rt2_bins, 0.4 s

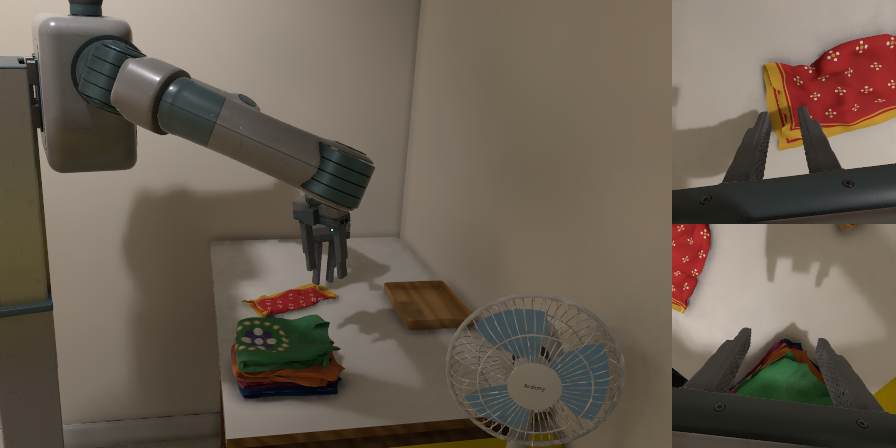R 519 -214 972, 14 -4 -99, 42 -90 9, 80. L 645 55 819, -3 -1 -100, -99 -12 3, 34. Base. Camera -101 -1444 1539, 44 84 -32, 89 -44 5

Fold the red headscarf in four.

0 128 128 128 128 128 128 96 127 128 120 128 128 128 187 128 128 128
